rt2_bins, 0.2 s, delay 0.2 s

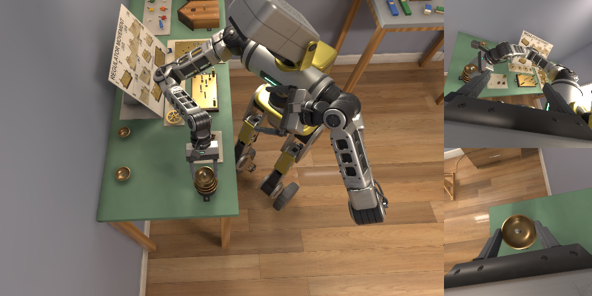R 438 -9 123, 35 41 -84, 76 -65 0, 67. L 249 68 406, 23 -85 -47, -84 -42 34, 110. Base. Camera 689 332 1118, -33 -33 -88, -70 72 -1

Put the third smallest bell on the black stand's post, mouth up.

0 128 128 128 128 128 128 75 128 128 128 128 128 128 0 128 128 128
